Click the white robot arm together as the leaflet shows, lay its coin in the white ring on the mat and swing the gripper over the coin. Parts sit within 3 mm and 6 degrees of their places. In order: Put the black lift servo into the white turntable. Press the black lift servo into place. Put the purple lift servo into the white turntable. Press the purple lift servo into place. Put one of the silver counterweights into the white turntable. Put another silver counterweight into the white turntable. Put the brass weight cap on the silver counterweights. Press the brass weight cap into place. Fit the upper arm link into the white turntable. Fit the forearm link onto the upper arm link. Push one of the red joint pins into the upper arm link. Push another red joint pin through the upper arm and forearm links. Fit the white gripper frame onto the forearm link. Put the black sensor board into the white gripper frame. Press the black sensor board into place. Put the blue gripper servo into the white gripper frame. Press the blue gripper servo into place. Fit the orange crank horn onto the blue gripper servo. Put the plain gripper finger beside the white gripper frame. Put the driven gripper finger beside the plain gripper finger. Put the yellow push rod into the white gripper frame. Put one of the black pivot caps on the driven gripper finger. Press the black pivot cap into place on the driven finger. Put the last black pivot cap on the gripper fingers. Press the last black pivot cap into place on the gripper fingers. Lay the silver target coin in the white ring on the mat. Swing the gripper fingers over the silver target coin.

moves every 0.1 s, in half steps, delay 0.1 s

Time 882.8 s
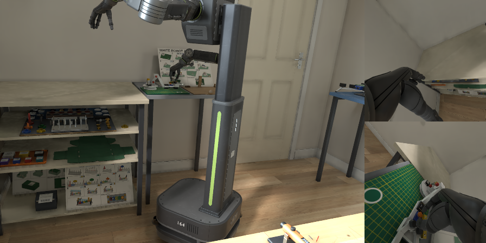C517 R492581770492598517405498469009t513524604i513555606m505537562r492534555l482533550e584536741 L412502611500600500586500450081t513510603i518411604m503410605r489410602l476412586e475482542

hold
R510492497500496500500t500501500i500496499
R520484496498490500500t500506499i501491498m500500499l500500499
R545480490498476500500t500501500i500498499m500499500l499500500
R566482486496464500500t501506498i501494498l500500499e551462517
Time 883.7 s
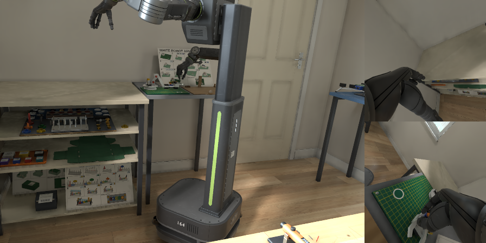C517 R507578766490599512418498443005t513526605i514551605m505537563r492534555l482533550e594528744 L412502611500600500586500450081t513510603i518411604m503410605r489410602l476412586e475482542

R598496479493428493500e538420548
R596498481493428493500e530406561
R594500481495428491500e520398566
R594500481495428491500e510396567
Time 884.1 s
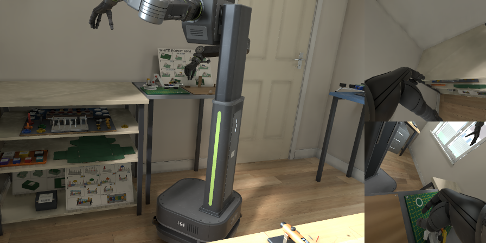C517 R522577763489599505445498416006t513526605i513552605m505537563r492534555l482533550e601517750 L412502611500600500586500450081t513510603i518411604m503410605r489410602l476412586e475482542

R594502479495428491500e498396564
R594504479497428490500e488400561
R597510477497428490500e481404556
R599514477499428490500e480418546
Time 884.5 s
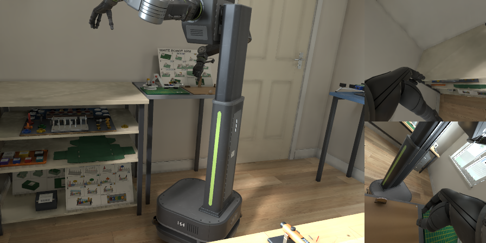C517 R536578759493600500480499402006t513526605i513552605m505537563r492534555l482533550e602501760 L412501611500600500586500450081t513510603i518411604m503410605r489410602l476412586e475482542

R599522477499430490500e478438536
R592530479499436490500e473454532
R576538483501446492500e478480520
R557544487501458494500e487512505
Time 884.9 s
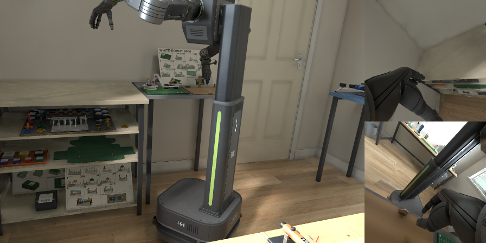C517 R551582756498600498516498401006t513526605i513552605m505537563r492534555l482533550e599490766 L412501611500600500586500450081t513510603i518411604m503410605r489410602l476412586e475482542

R535540493500472496500e496526496
R518532496500482498500e499534492
R508520497e499524494
Re500512496
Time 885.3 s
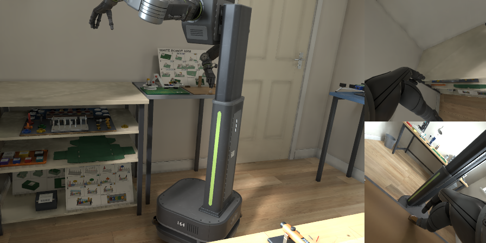C517 R556588755500600498532498405006t513526605i513552605m505537563r492534555l482533550e597493766 L412502611500600500586500450081t513510603i518411604m503410605r489410602l476412586e475482542

hold
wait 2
R500500500
hold
hold
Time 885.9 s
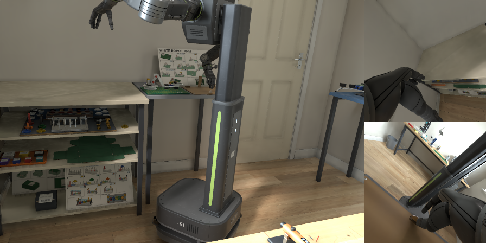C517 R556588754500600498533498405006t513526605i513552605m505537563r492534555l482533550e597494766 L412501611500600500586500450081t513510603i518411604m503410605r489410602l476412586e475482542

hold
R502510500
R502518502500502500500e498516496
R500524502e494524495
R500524500e494522495
